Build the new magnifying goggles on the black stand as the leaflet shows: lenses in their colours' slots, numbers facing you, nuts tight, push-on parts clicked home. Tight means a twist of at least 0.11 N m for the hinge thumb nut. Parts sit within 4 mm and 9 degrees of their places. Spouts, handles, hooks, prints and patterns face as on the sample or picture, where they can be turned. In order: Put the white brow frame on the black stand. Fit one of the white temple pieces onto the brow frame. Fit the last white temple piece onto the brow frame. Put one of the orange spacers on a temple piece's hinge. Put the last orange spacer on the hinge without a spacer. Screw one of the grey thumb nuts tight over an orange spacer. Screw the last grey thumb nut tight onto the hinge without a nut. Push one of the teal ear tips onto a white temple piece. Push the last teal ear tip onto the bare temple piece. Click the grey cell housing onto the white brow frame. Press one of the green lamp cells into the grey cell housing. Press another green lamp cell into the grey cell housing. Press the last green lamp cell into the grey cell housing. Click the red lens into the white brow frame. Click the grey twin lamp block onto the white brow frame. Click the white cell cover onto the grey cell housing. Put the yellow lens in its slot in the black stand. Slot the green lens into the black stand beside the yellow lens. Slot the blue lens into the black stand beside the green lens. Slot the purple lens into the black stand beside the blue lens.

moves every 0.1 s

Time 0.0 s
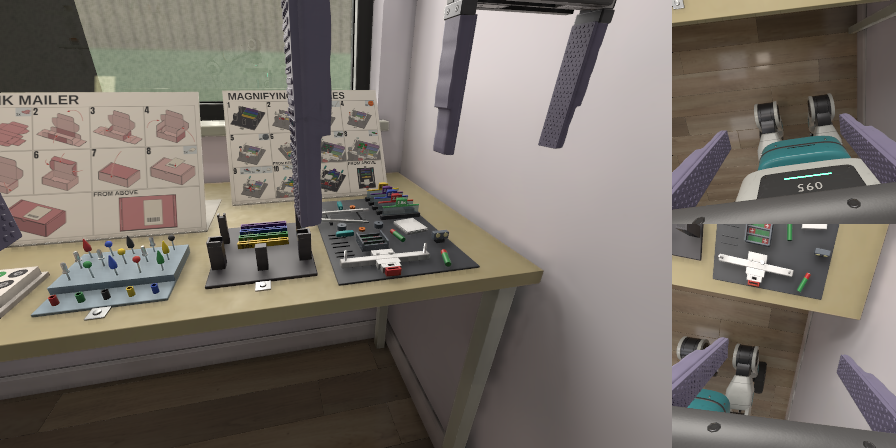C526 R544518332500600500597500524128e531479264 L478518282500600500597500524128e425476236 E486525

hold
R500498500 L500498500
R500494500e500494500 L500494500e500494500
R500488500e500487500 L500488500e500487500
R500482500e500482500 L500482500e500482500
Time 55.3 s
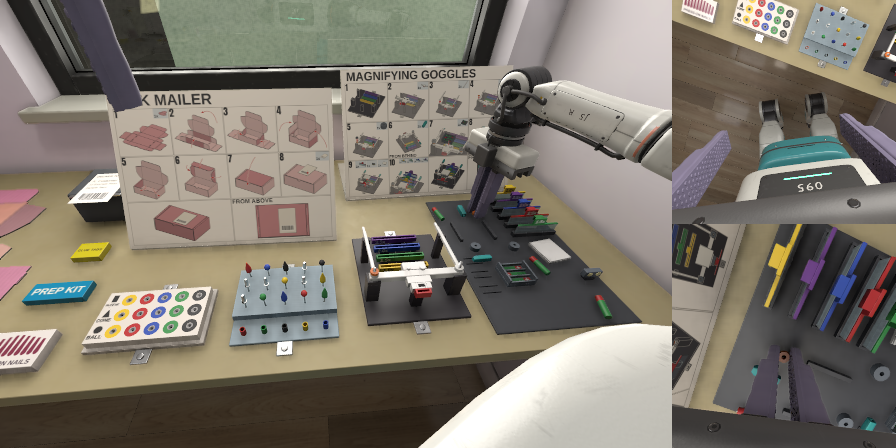C541 R579604382500600500534500406012e607541312 L462512273500600500584500555128e425470212 E467540

R500471500
R499463498500499500500
R494459490500496500500
R489461480500492500500
R483474469500487500500
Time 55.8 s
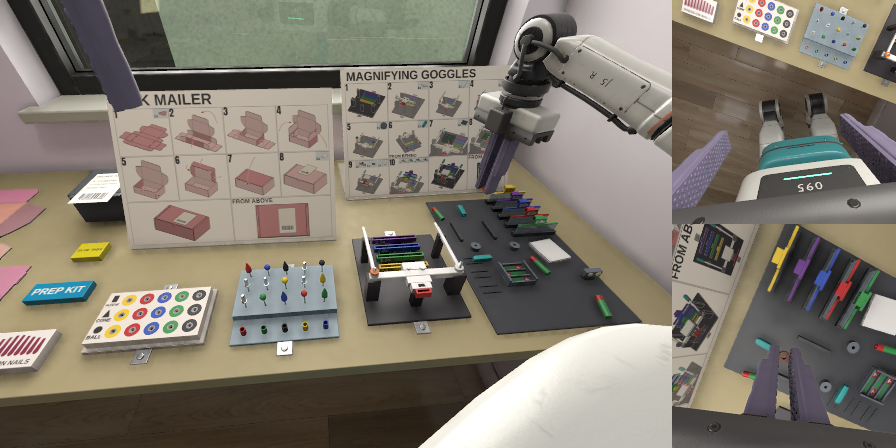C541 R576584377500600501540501408012e607539312 L462512273500600500584500555128e425470213 E467540

R478488460499482500500
R476497456499480500500
R474500455499480500500
R474501454498481500500
R474501454498481501500
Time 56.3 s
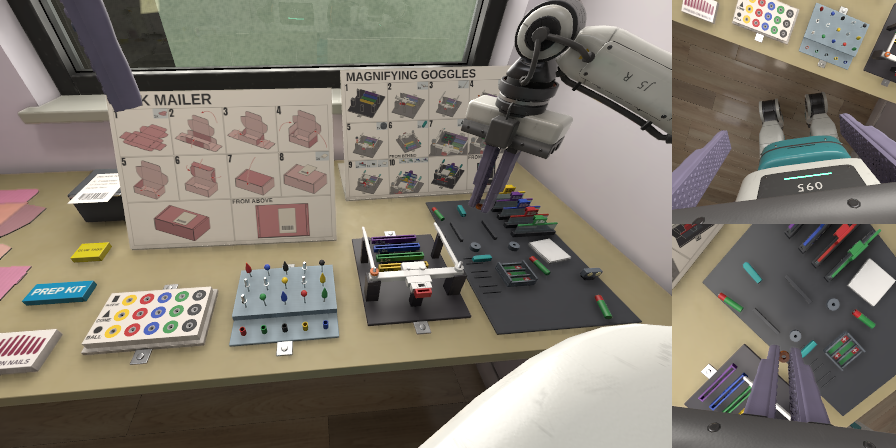C541 R563581354501600501570500428012e614538304 L462512273500600500584500555128e425470213 E467540

R474501455498480501500
R474501456499480501500
R476501458499482500500
R479502463499484500500
R486507476498489501500
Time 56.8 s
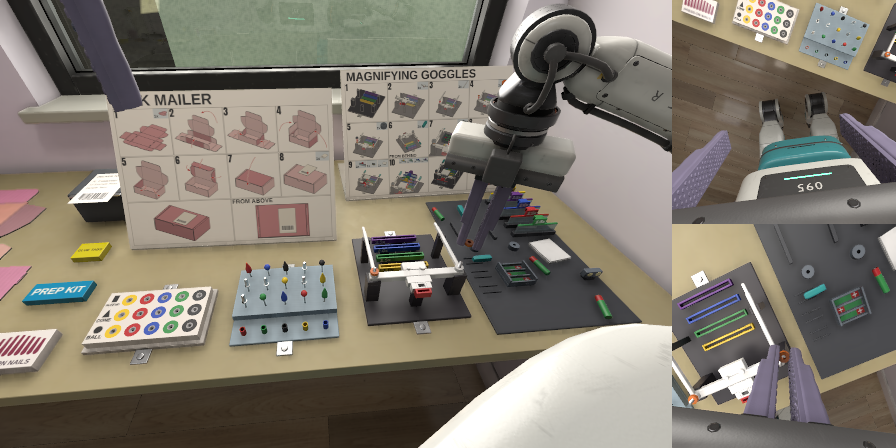C541 R550582331501600502590500456012e615538302 L462512273500600500584500555128e425470213 E467540

R493512489498495501500
R497509496
R499503499
hold
hold
R500501500
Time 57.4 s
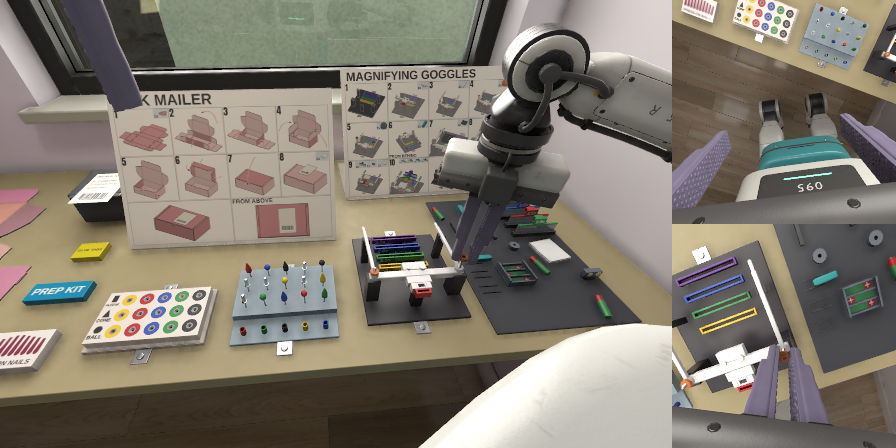C541 R549585328500600500592500460012e616538302 L462512273500600500584500555128e425470213 E467540

R500503500
R500504500
R500504500
R500504500
R500505500
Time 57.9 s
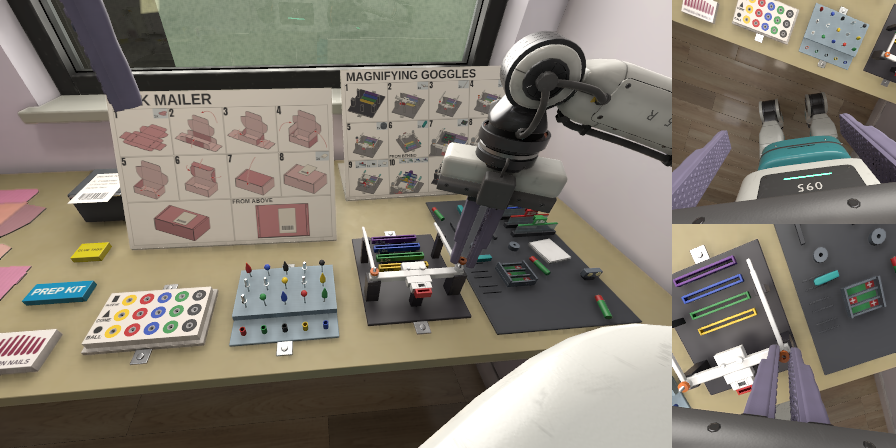C541 R549587328500600500592500460012e616538301 L462512273500600500584500555128e425470213 E467540

R500505500
R500504500
R500504500
R500504500
R500503500
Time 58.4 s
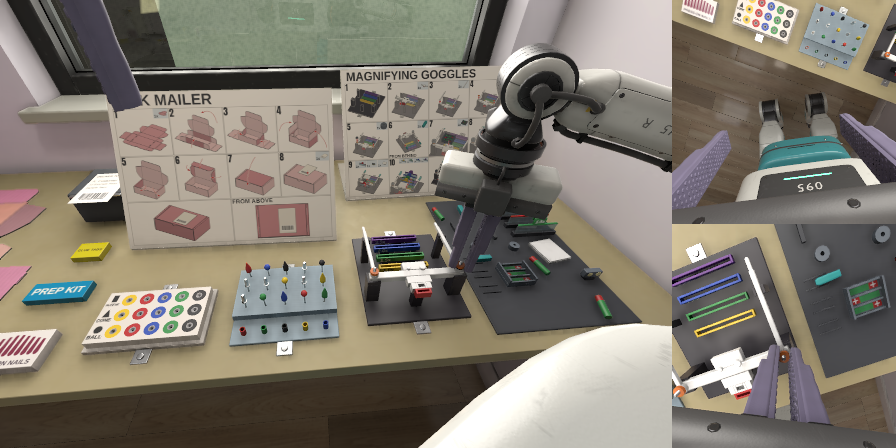C541 R549589328500600500592500460012e617538301 L461512273500600500584500555128e425470213 E467540

hold
hold
hold
R500500500500500500510
hold
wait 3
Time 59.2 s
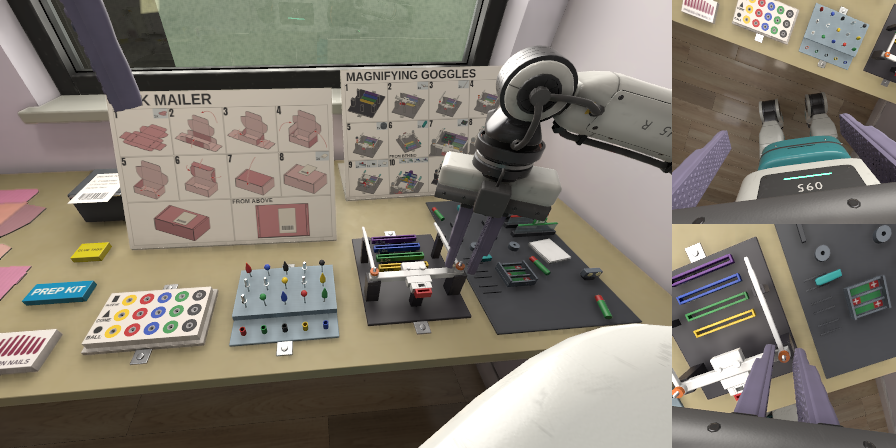C541 R549589328500600500592500460022e617538301 L462512273500600500584500555128e425470213 E467540

hold
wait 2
R501492501
R503484504500498500509
R510482513500492500500
R519486524500486500500
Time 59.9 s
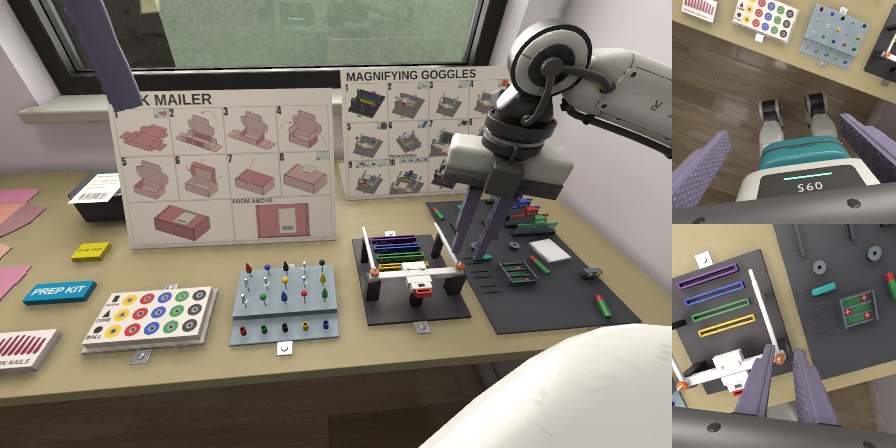C541 R552583333500600500595500468023e616538301 L462512273500600500584500555128e425470213 E467540

R526492534500482500500
R530499539500479500500
R530508539501478500500
R528517536501480499500
R519529525501486499500
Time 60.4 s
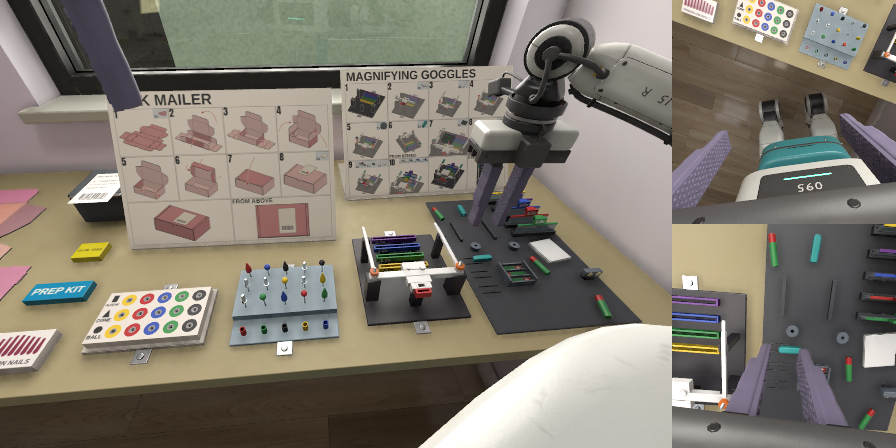C541 R566585350499600499600501502031e617538300 L462512273500600500584500555128e425470213 E467540

R510537514501492499500
R504532505
R501522501
R500511500
hold
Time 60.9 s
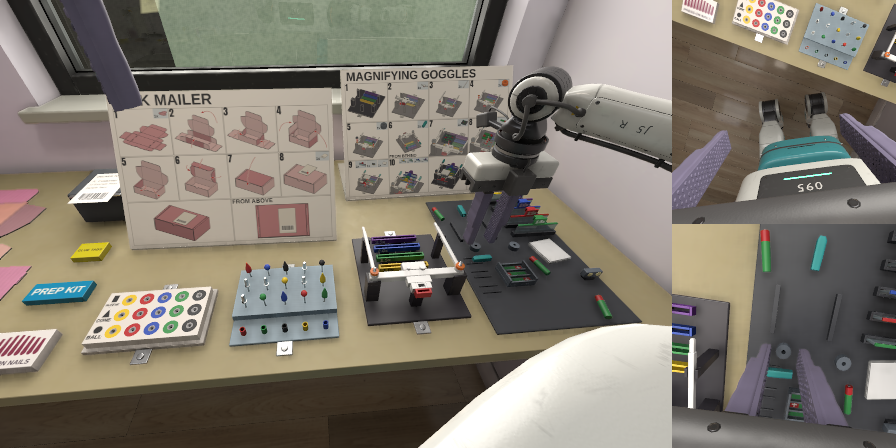C541 R568599354500600500600500509031e618537298 L461512273500600500584500555128e425470213 E467540

hold
R500506500
R500512500
R500513499
R499510500
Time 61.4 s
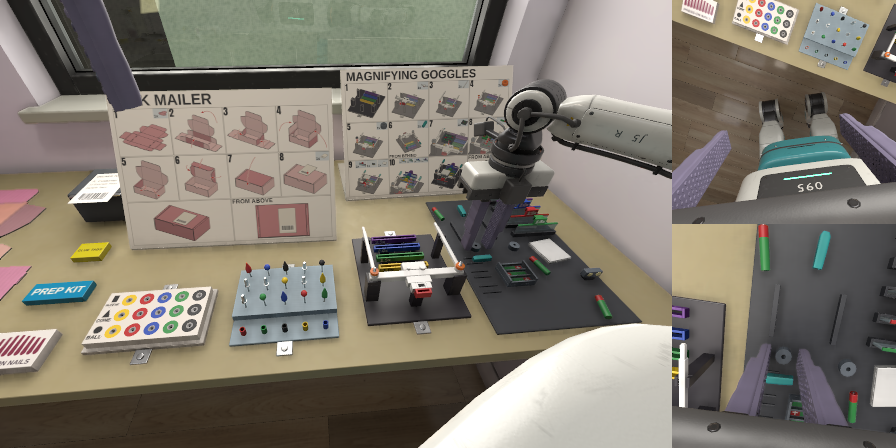C541 R568604354500600500600500509031e618537298 L462512273500600500584500555128e425470213 E467540

R500506500
hold
hold
R499500500500500501469
hold
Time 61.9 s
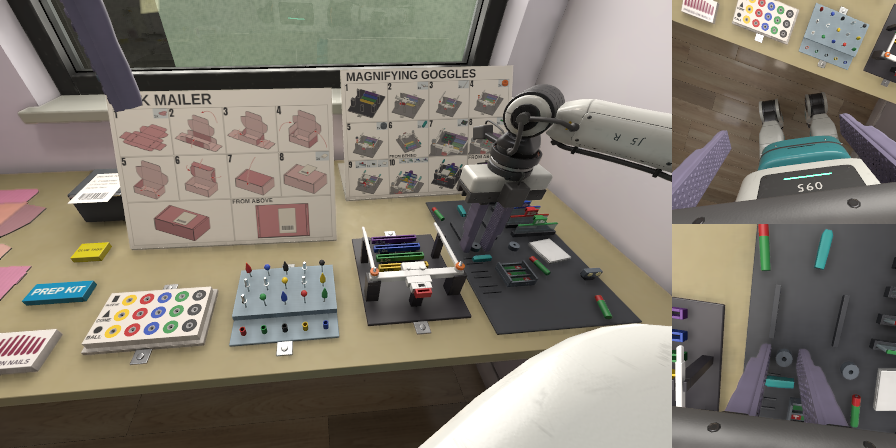C541 R568605354499600500600501509031e618537298 L462512273500600500584500555128e425470213 E467540

R500500500500500500500
hold
hold
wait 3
R500492500
R500482500
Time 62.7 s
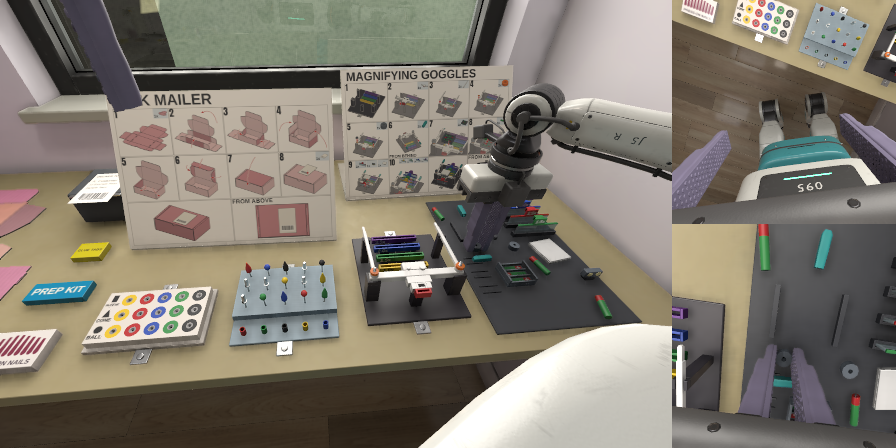C541 R568604354500600500600500509017e618537298 L462512273500600500584500555128e425470213 E467540

R500471500
R498463499500499500500
R490459494500494500500
R480462489500488500500
R468475483499482499500
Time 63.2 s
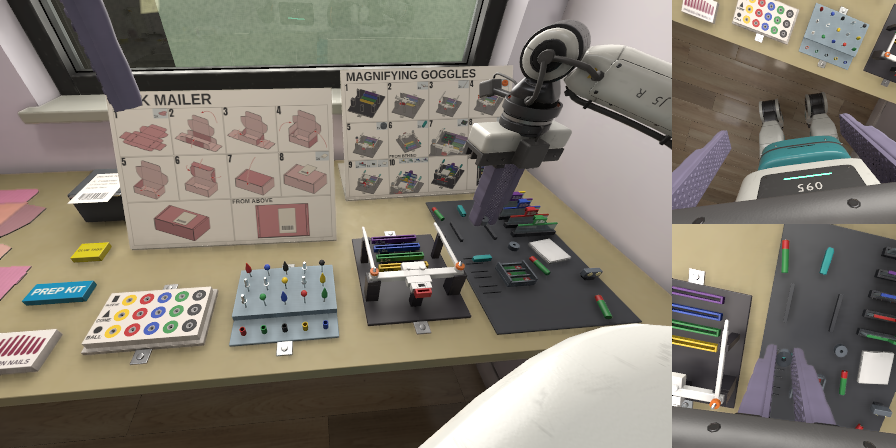C541 R565586352499600501599501515017e616538301 L461512273500600500584500555128e425470213 E467540

R459489478499477499500
R455497476500475500500
R454499476500475501500e481502522
R454500476499475501500e477500524 Le499498500
R454501476499475500500e473501526
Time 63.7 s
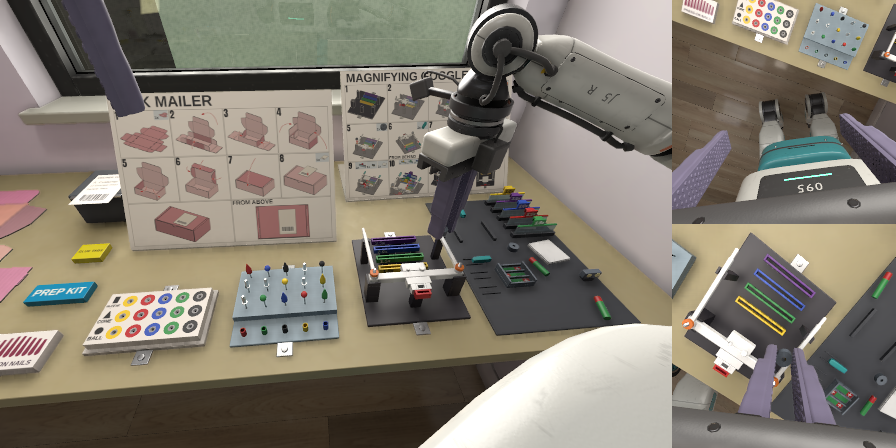C541 R540582339500600501580500560017e606540313 L462512273500600500584500555128e425470213 E467540

R454501476500475500500e469503527
R456500476500475501500e466502525
R459500478499477501500e467501522
R465502481499480501500
R477507488500487501500
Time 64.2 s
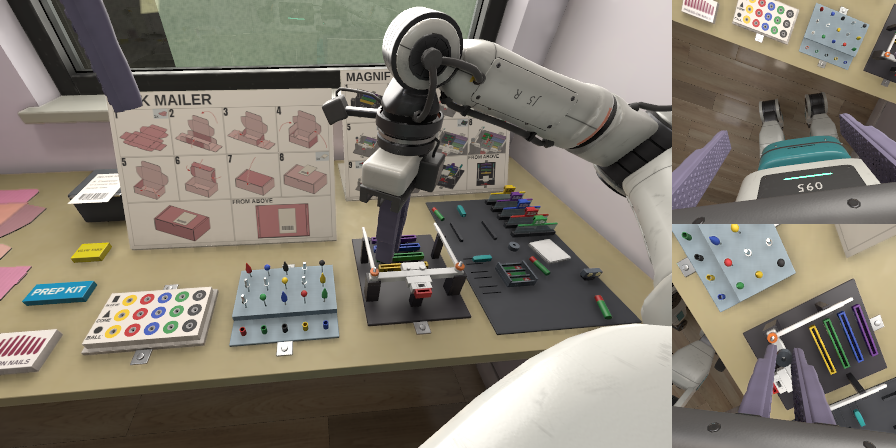C541 R519582328500600500550500587017e588540326 L461512273500600500584500555128e425470213 E467540

R489511494500494500500
R497508498
R499503500
hold
hold
hold
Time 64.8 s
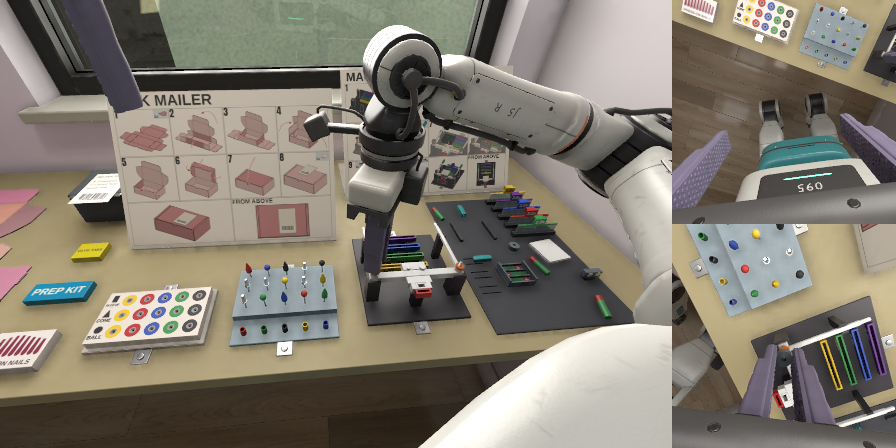C541 R514585325500600500542500591017e585542327 L462512273500600500584500555128e425470213 E467540

R501502500
R501504501500501500500
R500504501
R500503500
R500503500
